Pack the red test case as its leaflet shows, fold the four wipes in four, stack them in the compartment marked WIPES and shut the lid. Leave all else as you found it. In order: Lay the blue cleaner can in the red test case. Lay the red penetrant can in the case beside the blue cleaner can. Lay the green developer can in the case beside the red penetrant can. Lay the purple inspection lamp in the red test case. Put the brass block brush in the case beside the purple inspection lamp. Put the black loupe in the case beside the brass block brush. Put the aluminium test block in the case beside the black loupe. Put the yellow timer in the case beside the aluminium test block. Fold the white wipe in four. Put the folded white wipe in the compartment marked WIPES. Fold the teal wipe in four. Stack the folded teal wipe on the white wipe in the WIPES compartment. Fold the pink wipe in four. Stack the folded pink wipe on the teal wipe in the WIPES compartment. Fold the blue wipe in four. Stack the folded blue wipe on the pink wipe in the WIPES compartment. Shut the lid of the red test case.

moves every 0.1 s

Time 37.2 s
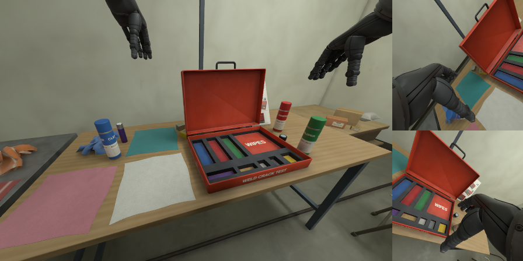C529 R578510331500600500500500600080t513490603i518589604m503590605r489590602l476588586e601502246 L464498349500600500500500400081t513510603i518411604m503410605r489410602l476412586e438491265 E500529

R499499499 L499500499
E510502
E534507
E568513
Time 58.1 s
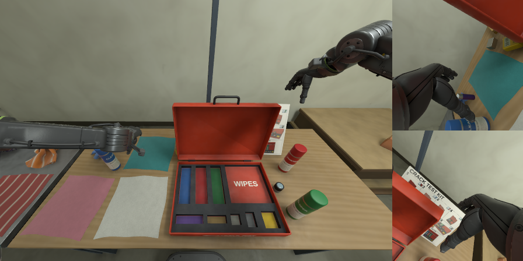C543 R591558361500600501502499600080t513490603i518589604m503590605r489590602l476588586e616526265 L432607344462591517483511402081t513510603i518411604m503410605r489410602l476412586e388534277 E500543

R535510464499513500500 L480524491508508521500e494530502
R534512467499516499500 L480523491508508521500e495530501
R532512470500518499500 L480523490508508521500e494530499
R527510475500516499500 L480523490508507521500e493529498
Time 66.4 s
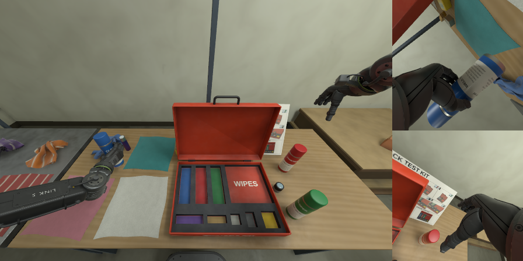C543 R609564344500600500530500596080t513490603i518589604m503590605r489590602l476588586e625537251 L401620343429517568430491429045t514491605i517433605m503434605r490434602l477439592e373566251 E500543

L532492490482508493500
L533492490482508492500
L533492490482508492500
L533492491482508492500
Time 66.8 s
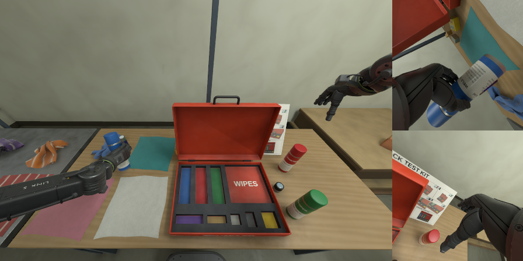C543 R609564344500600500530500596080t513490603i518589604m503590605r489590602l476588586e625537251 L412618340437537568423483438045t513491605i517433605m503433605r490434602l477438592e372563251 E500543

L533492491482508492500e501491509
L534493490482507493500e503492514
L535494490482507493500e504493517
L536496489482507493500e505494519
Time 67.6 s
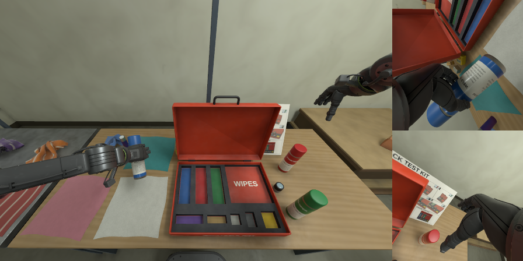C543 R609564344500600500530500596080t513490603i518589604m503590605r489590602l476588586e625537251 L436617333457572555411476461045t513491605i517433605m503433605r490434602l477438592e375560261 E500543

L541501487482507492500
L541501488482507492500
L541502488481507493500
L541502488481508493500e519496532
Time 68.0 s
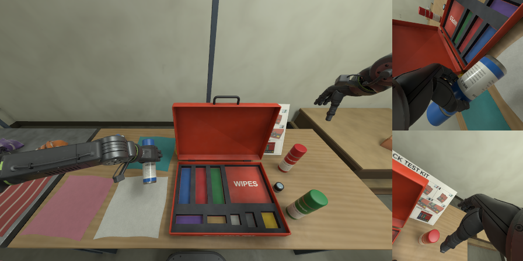C543 R609564344500600500530500596080t513490603i518589604m503590605r489590602l476588586e625537251 L450618329467585542406477473045t511491604i517434605m503433605r490434602l477438592e380559271 E500543

L541502488482508492500e521498531
L542502487482507492500e523499531
L542503488482507492500e524503530
L542507489483507493500e526505530
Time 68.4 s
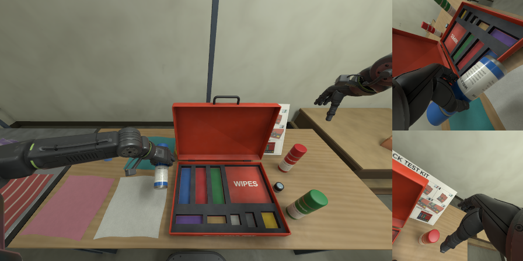C543 R609564344500600500530500596080t513490603i518589604m503590605r489590602l476588586e625537251 L466620324479595522403481487045t511491604i517434605m503433605r490434602l477437592e387559281 E500543

L542512491484507493500t501462488r500506499l500503500
L541519494485506493500
L538527497487505494500
L531534499490504495500t502461489
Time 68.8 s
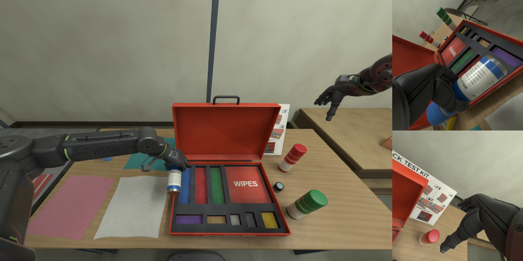C543 R609564344500600500530500596080t513490603i518589604m503590605r489590602l476588586e624537251 L479626322487599506401487497045t511491604i517434605m503433605r489434602l476438592e396563290 E500543

L522539500493503497500
L513537501
L505532501
L501520501500500499500
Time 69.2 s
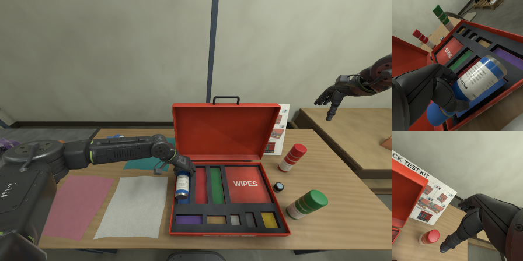C543 R609565344500600500530500596080t513490603i518589604m503590605r489590602l476588586e624537250 L485638322489599500401489501045t511492604i517434605m503434605r489434602l476438592e403571293 E500543

hold
hold
L499500499
Lt503461489
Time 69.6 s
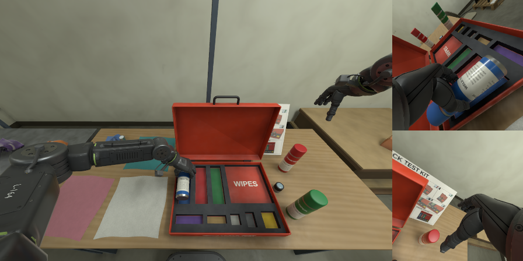C543 R609564344500600500530500596080t513490603i518589604m503590605r489590602l476588586e624537250 L486641322490600500400490501045t511492604i517434605m503434605r489434602l476438592e403572293 E500543

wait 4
L499498499
hold
hold
L499501498
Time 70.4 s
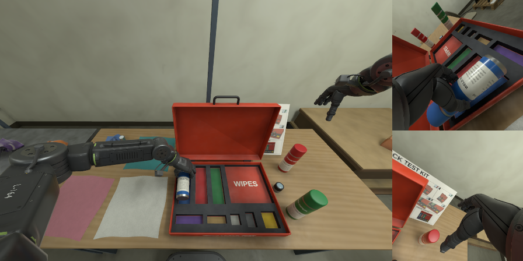C543 R609564344500600500530500596080t513490603i518589604m503590605r489590602l476588586e624537250 L486641322490600500400490501045t512492604i517434605m503434605r489434602l477438592e403572293 E500543

L500504498e503500502
L500508498501501500500e504502502
L501511498e505504502
L501513498e504506501
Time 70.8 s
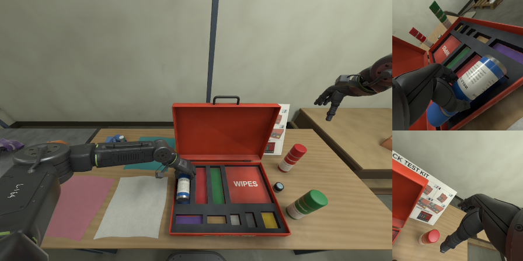C543 R609565344500600500530500596080t513490603i518589604m503590605r489590602l476588586e624537250 L486644322490599501401490501045t512492604i517434605m503434605r489434602l477438592e404573294 E500543

L501513498501501500500
L500512498
L500512498
L499511499
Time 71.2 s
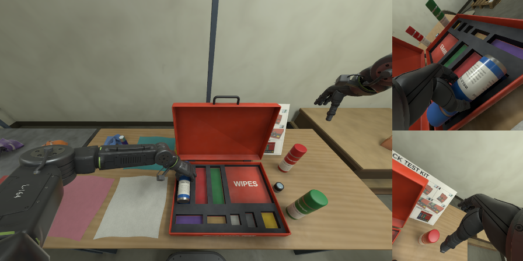C543 R609564344500600500530500596080t513490603i518589604m503590605r489590602l476588586e624537250 L486648322490599501401490502045t512492604i517434605m503434605r489434602l477438592e405575294 E500543

L499511499
L499509499
L499507499
hold
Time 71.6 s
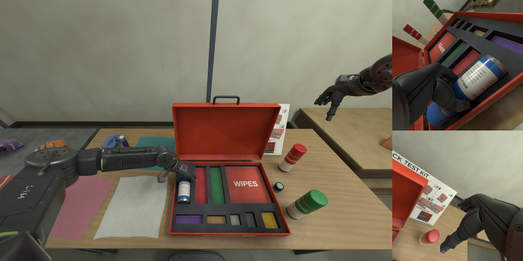C543 R609564344500600500530500596080t513490603i518589604m503590605r489590602l476588586e624537250 L486652322490599501401490502045t512492604i517434605m503434605r489434602l477438592e406577294 E500543

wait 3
Lt500479497i500511498m500506499r500503500l500501500
Lt500499500i500501500m500501500r500501500l500500501
Lt500501500i500499500m500499500r500499500l500499500
Lt500501500i500498500m500498500r500498500l500498500
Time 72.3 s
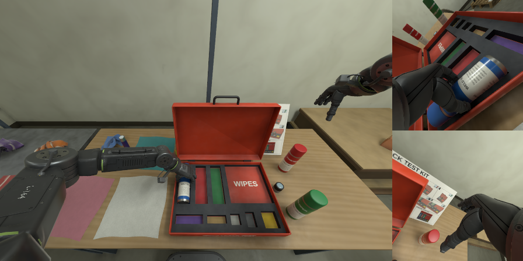C543 R609564344500600500530500596080t513490603i518589604m503590605r489590602l476588586e624537250 L486652322490599501401490502048t512494605i517433605m503433605r489434602l477438592e406577294 E500543

L499500499t500501500i500498500m500497500r500497500l500497499
L499500499t500502500i500497500m500497500r500497500l500496500
Lt500505500i500494500m500494500r500494500l500489500
Lt500502500m500497500r500496500l501492500
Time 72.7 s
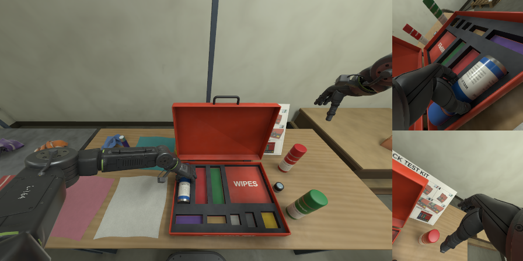C543 R609564344500600500530500596080t513490603i518589604m503590605r489590602l476588586e624537251 L486652322490599502401490502053t512495605i517430605m503430605r489431602l477434592e406577294 E500543

Lt500499500i500498500
Lt500498500l500498499
hold
Li501501500
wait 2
L499494499
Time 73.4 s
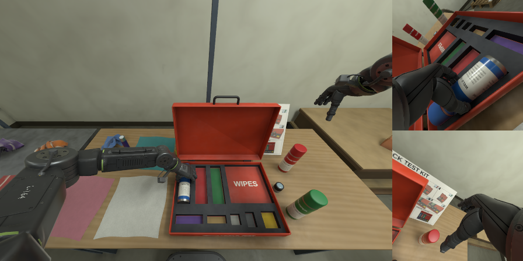C543 R609564344500600500530500596080t513490603i518589604m503590605r489590602l476588586e624537251 L486652322490599501401490502055t512495605i518427605m503427605r489427602l477425591e406577294 E500543

L499488499
L499479499
L499472499
L498468499500499500500
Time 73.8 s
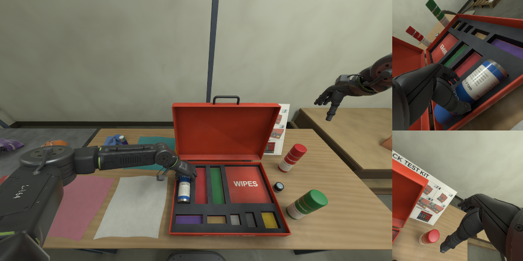C543 R609564344500600500530500596080t513490603i518589604m503590605r489590602l476588586e624537251 L486648322490599502401490502055t512495605i518427605m503427605r489427602l477425591e405575294 E500543

L496469500500497500500t500502500i500497500m500497500r500497500
L492473502500492499500e489483497
L487478502500488499500
L482483504500483499500
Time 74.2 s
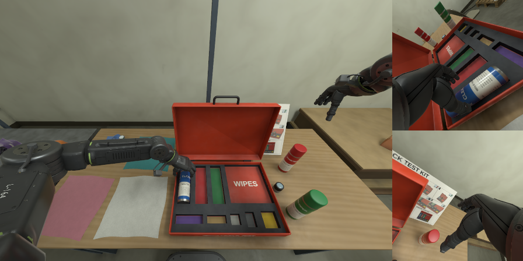C543 R609564344500600500530500596080t513490603i518589604m503590605r489590602l476588586e624537251 L484637323490600501401490495059t512496605i518425605m503425605r489425602l477425591e401569293 E500543

L478486505501480499500
L477489505501478499500
L477490505501478498500
L477490505501478498500
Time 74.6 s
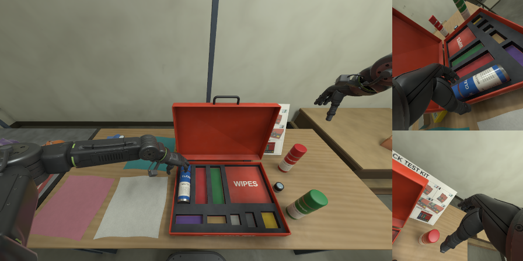C543 R609564344500600500530500596080t513490603i518589604m503590605r489590602l476588586e624537251 L477633324492600500404492472059t512496605i518424605m503424605r489424602l477425591e395567288 E500543

L476491506501478499500
L476491505501477499500
L476491506501477499500
L476490505501477499500
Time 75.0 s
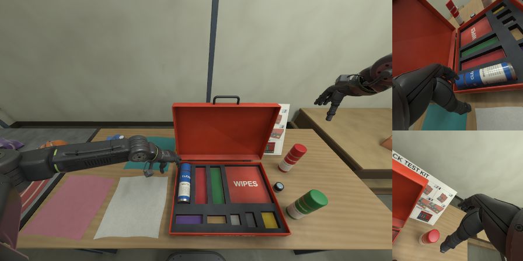C543 R609564344500600500530500596080t513490603i518589604m503590605r489590602l476588586e624537251 L470630327493600499415494448060t512496605i518424605m503424605r489424602l477425591e389566282 E500543

L476490505501477499500
L476491506501477499500
L476490506501477499500
L476491506501477499500
